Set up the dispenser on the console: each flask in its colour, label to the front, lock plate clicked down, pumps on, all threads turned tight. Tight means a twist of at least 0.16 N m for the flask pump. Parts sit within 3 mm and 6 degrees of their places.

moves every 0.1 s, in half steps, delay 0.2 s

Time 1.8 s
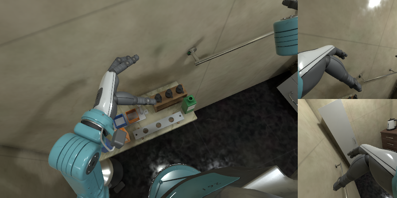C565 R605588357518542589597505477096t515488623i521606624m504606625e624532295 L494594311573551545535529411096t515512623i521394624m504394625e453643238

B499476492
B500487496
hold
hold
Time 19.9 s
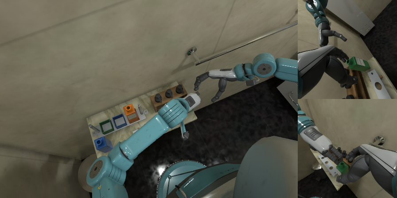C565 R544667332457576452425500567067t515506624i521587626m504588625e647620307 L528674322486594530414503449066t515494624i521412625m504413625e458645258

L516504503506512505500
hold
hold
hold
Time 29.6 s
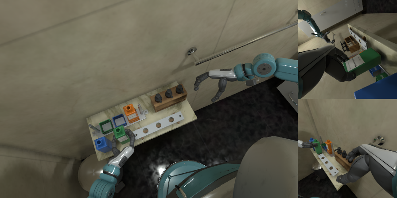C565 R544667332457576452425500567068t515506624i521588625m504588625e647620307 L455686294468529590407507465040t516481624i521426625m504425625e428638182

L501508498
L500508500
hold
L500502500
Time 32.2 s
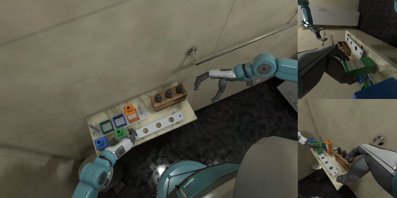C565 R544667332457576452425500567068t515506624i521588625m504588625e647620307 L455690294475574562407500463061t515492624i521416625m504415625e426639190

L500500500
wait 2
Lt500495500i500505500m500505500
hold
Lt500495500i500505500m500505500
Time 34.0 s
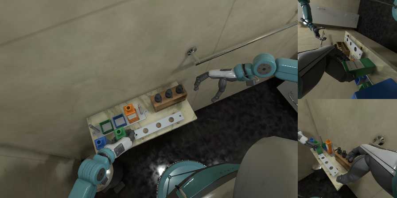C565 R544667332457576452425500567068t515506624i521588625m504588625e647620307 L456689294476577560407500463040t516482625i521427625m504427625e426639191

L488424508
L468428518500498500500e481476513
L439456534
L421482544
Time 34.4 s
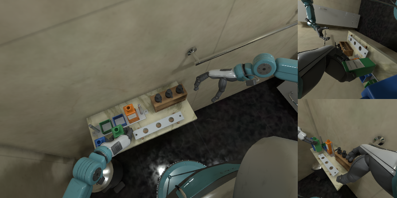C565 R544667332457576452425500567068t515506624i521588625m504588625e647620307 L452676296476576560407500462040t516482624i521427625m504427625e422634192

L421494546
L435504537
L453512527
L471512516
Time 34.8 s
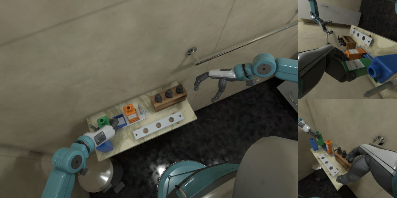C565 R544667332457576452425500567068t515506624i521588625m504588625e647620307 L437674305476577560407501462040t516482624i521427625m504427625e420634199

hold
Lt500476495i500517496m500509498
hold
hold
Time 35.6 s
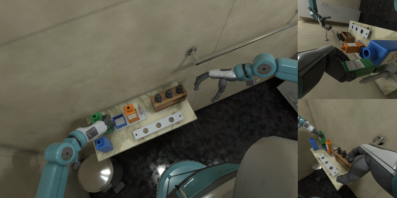C565 R544667332457576452425500567068t515506624i521588625m504588625e647620307 L433678307476576560407499463040t515483624i521428625m504428626e421636201

L501522498
L499532497500500500500
L496542498
L495548498t508476495m501511497
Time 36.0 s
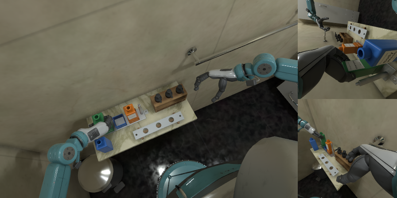C565 R545667332457576452425500567068t515506624i521588625m504588625e647620307 L434681308476575562406500465040t510482624i521428625m504426626e422637201

L497502503500500500500t509476495i499515496m501511497
hold
hold
Lt504476495m500510497
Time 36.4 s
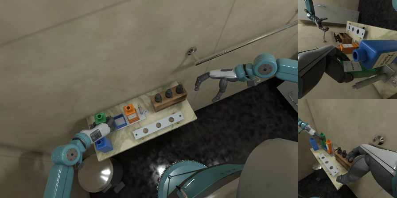C565 R544667332457576452425500567068t515506624i521588625m504588625e647621307 L434682308476574563406500465040t511482624i521428625m504426626e423638201

hold
hold
L498488499
L496466498t502476494
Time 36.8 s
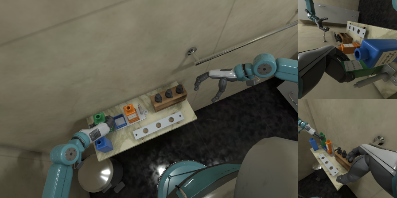C565 R544667332457576452425500567068t515506624i521588625m504588625e647620307 L434682308477574563406500465040t511482624i521428625m504426626e423638201

L497462501
hold
hold
L500500500501500498500
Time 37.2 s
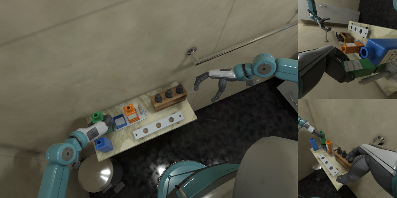C565 R544667332457576452425500567068t515506624i521588625m504588625e647620307 L433677308477575562406500465040t510482624i521428625m504426626e421636201

L501508498508496492500t501475495
L501518494514492489500
L501518494510492491500
L499512497
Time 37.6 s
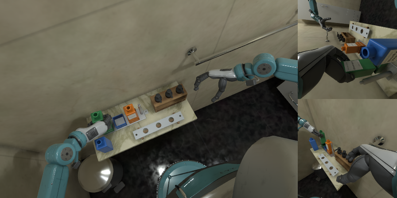C565 R544667332457576452425500567068t515506624i521588625m504588625e647621307 L434678308478573565408506462040t509483624i521428625m504426626e423637199

L499512502
L500516500
L501522498t501475495i500514497
L501528498
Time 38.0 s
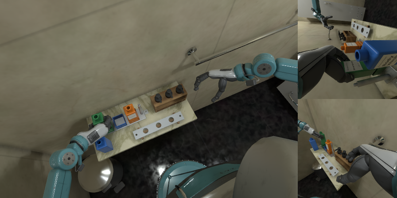C565 R544667332457576452425500567068t515506624i521588625m504588625e647620307 L433681307478572566408508461040t508483624i521429625m504426626e424639198

L498538499
L494544499t507478496
L492544499t514478496i499515496
L494538499
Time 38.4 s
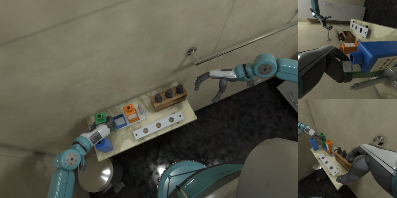C565 R545667332457576452425500567068t515506624i521588625m504588625e647620307 L434685307478570568408509461038t500479622i521428625m504424626e426641198

hold
L492530499
L492530499
hold
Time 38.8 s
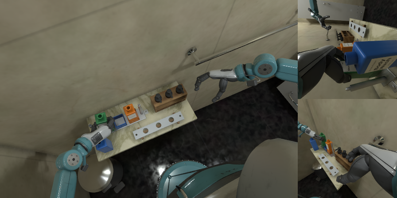C565 R545667332457576452425500567068t515506624i521588625m504588625e647621307 L434686308478570568408509461038t500479622i521428625m504423626e426642198

L492526499
L494502499
L497476501
L501460503
L506452501t508477496m500510498
L504466500t501476495m500508498
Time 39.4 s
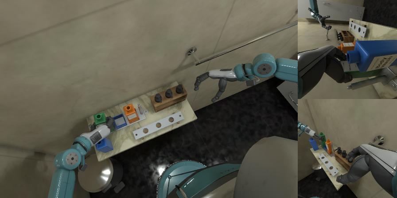C565 R544667332457576452425500567068t515506624i521588625m504588625e647621307 L434682308478572566408508461040t510482624i521428625m504426626e424639198

hold
Lt500475494
hold
Lt500475494
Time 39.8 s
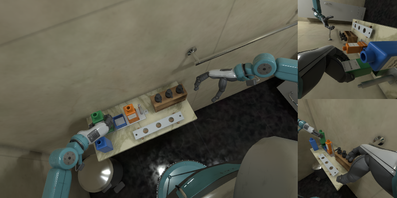C565 R544667332457576452425500567068t515506624i521588625m504588625e647620307 L434678308478572566408508461040t508482624i521428625m504426626e423637198

hold
L498500499504500502500
L495504496511500505500
L494514495513500506500
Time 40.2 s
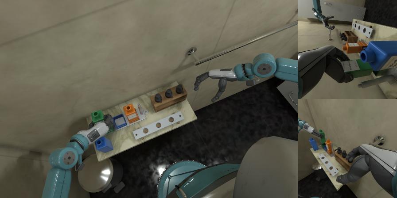C565 R544667332457576452425500567068t515506624i521588625m504588625e647620307 L434678308478571567408508461039t504481623i521428625m504425626e423638198

L495530496t503477495i500514497
L498534499
L500526500
L501522498
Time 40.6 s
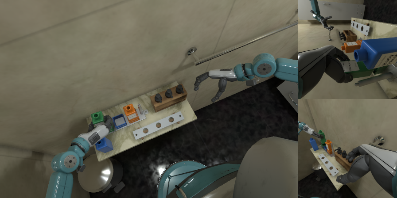C565 R544667332457576452425500567068t515506624i521588625m504588625e647620307 L433682307476567571408508461039t503481623i522429625m505425626e425640196

L501526498
L500530500
L498538499m500511497
L494542499
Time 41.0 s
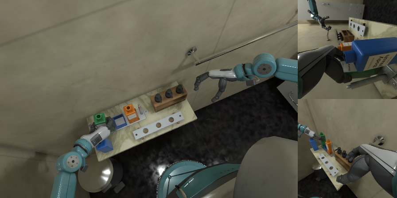C565 R545667332457576452425500567068t515506624i521588625m504588625e647620307 L434686307476566571408509462038t499480622i522429625m505424626e427643196

L494542499t519480498i498514497m500513497
L495536498
hold
hold
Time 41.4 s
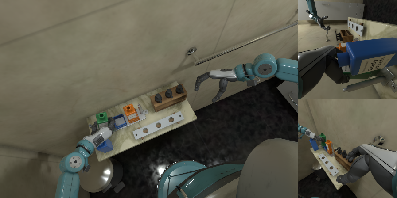C565 R545667332457576452425500567068t515506624i521588625m504588625e647620307 L434688308476565572408509461037t495478620i521429625m504423626e428644197

hold
L494506499
L496480500e486482498
L499462502
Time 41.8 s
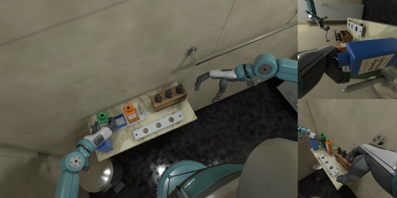C565 R545667332457576452425500567068t515506624i521588625m504588625e647621307 L435688308476566571408508462037t496478621i521428625m504423626e427643197

L506456501t512478496m500511497
L506468501t503476495m500508498
L502486501t499476495
Lt498476494i500516496
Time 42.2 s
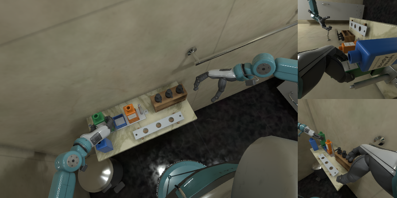C565 R544667332457576452425500567068t515506624i521588625m504588625e647620307 L435681308476567570408508461040t510482624i521428626m504427626e424639196

hold
L498500499502502501500t501475494i500515496m501508497
L495504498506506505500
L488508497510510507500
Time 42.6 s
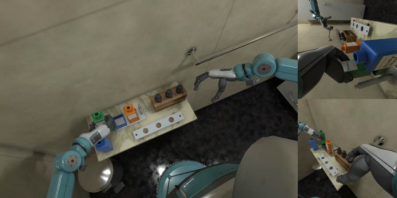C565 R544667332457576452425500567068t515506624i521588625m504588625e647620307 L434680308476567571408508461039t503482623i522429625m504425627e424639196

L493516497508508506500t504477495i498513497
L498522499
L500522500
L500518500
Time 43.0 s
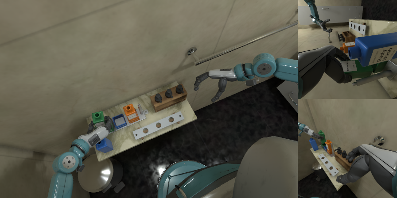C565 R544667332457576452425500567068t515506624i521588625m504588625e647620307 L433683308478562575406507467039t500481622i522429625m505425626e426642196

L501522498
L501530498
L500534500
L498540499t507480497m500511497
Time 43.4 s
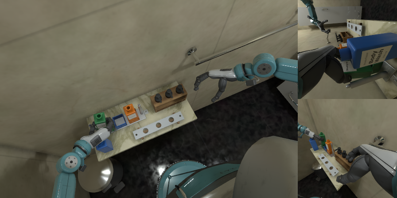C565 R544667332457576452425500567068t515506624i521588625m504588625e647620307 L433687308478562576406507467038t499480622i522429625m505424626e428644196

L496544498t519479497i499514496m500513496
L496544498
L497544497
L497502503
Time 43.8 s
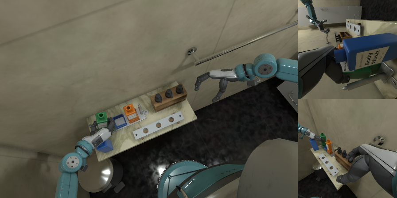C565 R545667332457576452425500567068t515506624i521588625m504588625e647620307 L433688308478562576406507467037t496478621i521429625m504423626e429645197

hold
hold
hold
Lt514478497m499511497
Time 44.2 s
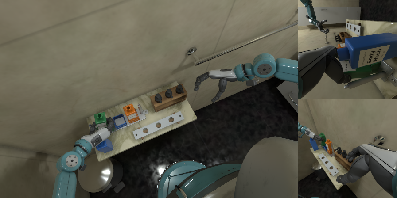C565 R544667332457576452425500567068t515506624i521588625m504588625e647621307 L433687308478562575406506467038t500480622i522429625m505424626e428644197

hold
L500506500
L501506498
L501504498
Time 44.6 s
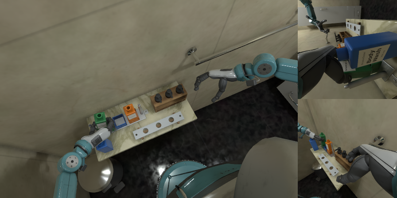C565 R545667332457576452425500567068t515506624i521588625m504588625e647620307 L433687308477561576406506467039t501481622i522429625m504425626e428644197

L503502499t512477497i499514497
L502502501
L502488501t510477496i499513497m500509498
L502468501
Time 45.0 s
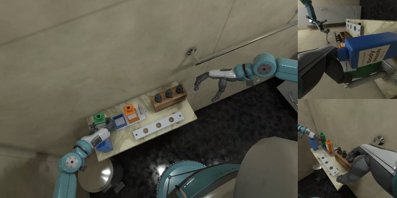C565 R544667332457576452425500567068t515506624i521588625m504588625e647620307 L433687308477561576406506467039t502482623i522429625m504426626e428644196

L499466502t506475495
L500480500t503475495m501508498
Lt502475494
hold
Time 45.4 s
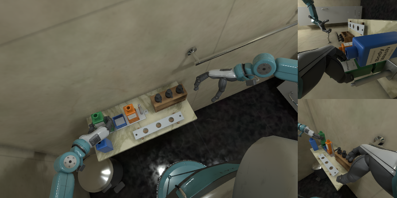C565 R544667332457576452425500567068t515506624i521588625m504588625e647620307 L433682308478562575406506467040t506482623i522429625m504426626e426641196

Lt502475495
L519496506503498497500
L549494513506498496500
L573494508508496497500t504477495
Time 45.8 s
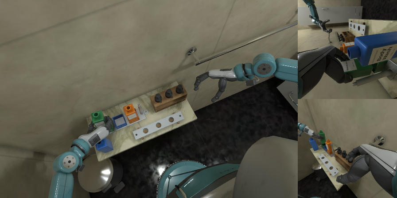C565 R544667332457576452425500567068t515506624i521588625m504588625e647620307 L433681308478562575406507467039t503482623i522429625m505426626e426642196

L584492498508496497500
L577494471506496496500
L563496443
L551504424t504477495
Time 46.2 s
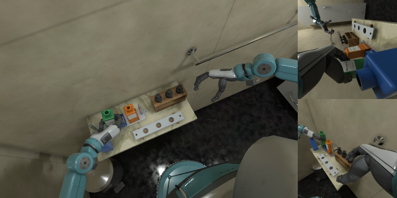C565 R544667332457576452425500567068t515506624i521588625m504588625e647620307 L448680309477558578407511464039t501481623i522429625m505425626e429644193

L545514424
L532534444
L515554472
L504556491
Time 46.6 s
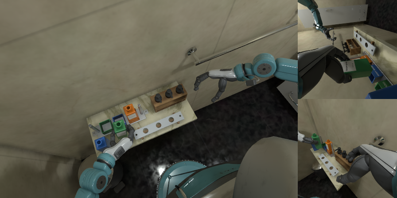C565 R544667332457576452425500567068t515506624i521588625m504588625e647620307 L459683293477558578408512464038t500481622i522429625m505425626e431641180

L499542497
L501524498
hold
L500500500
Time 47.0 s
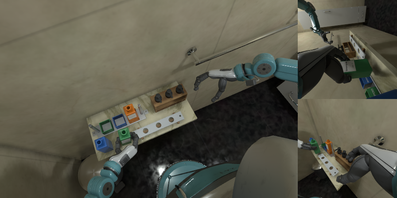C565 R544667332457576452425500567068t515506624i521588625m504588625e647620307 L460693291477558578408512464038t499481622i522429625m505425626e430640182

hold
hold
L503498499502502496500e497496503
L498500499504500491500e491490505
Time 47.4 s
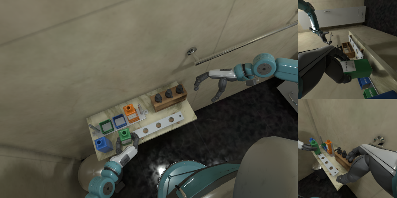C565 R544667332457576452425500567068t515506624i521588625m504588625e647620307 L460693291477558578408512464038t499481622i522429625m505425626e430640182

L496504500503498488500
L494506499503496488500
L496506498503498488500
L495506496506498487500
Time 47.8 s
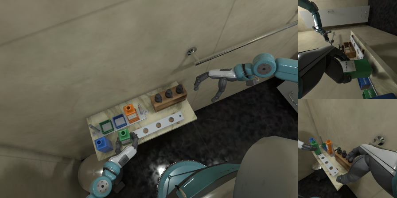C565 R544667332457576452425500567068t515506624i521588625m504588625e647620307 L460694292481558579409520463038t499481622i522429625m505425626e433642181

L496508498504498491500
L499510497
L500508500
L500506500
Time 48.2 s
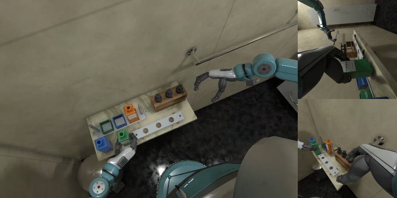C565 R544667332457576452425500567068t515506624i521588625m504588625e647620307 L459696291484557580411527463038t499481622i522429625m505425626e440648178

L500504500
hold
hold
hold
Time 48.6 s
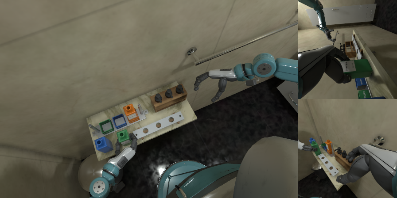C565 R544667332457576452425500567068t515506624i521588625m504588625e647620307 L459696291484557580411527463038t499481622i522429625m505425626e441649178

L500500500t503487499i500507499m500505499
Lt500499500i500501500m500501500
L500502500t500501500i500499500m500499500
Lt500501500i500498500m500498500
Lt500501500i500498500m500498500
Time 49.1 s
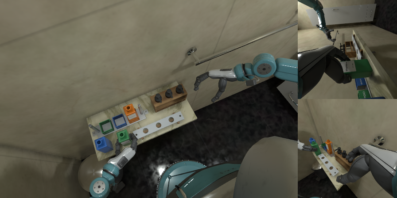C565 R544667332457576452425500567068t515506624i521588625m504588625e647620307 L459697291484557580411526463042t499483622i522428625m505424626e441649178

L500500500500498500500t500502500i500497500m500497500
Lt506507501i499492500m500493499
L500500500500500500500t511510501i499487500m499490499
Lt512508501m499493499
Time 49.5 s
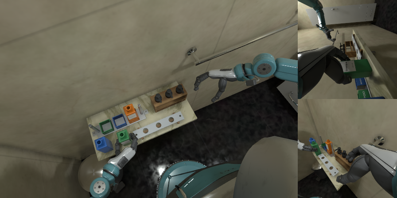C565 R544667332457576452425500567068t515506624i521588625m504588625e647620307 L459697291483557580411526462048t500485623i522424625m505420626e441649178

L500500500t509504501
Lt506501501
hold
L502496496t502501500i500499500m500499500
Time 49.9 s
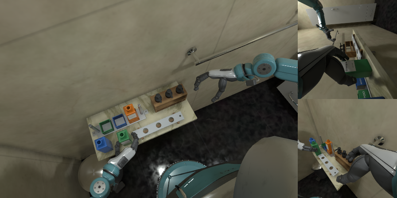C565 R544667332457576452425500567068t515506624i521588625m504588625e647620307 L459697291483557580411526462064t513493624i521414625m505413625e441649178

L504472480
L506446461t501501500
L511426446
L511416441498502499500e456408452
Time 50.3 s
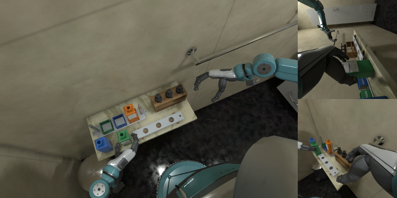C565 R544667332457576452425500567068t515506624i521588625m504588625e647620307 L460691287483557580411526462066t514494624i521413625m505413625e438644174

L499418447488502497500e425370482
L486426459476504496500e409344518
L481452483474506495500
L485482504476506496500
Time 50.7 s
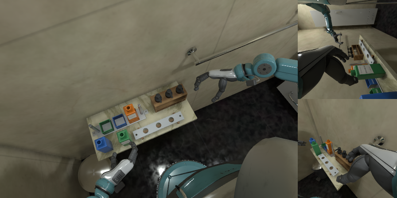C565 R544667332457576452425500567068t515506624i521588625m504588625e647620307 L459674275485565575411524461066t515494624i521413625m505413625e423617170

L477496512479504497500
L471498511479504497500
L474500510477504497500
L472502514475504498500
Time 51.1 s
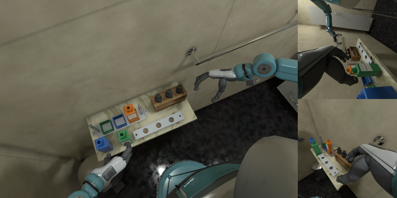C565 R544667332457576452425500567068t515506624i521588625m504588625e647620307 L454672277491578562410520461066t515494624i521413625m505413625e416604179

L457506522460506495500
L442508531448508494500
L435508537442508494500
L437508538440508493500
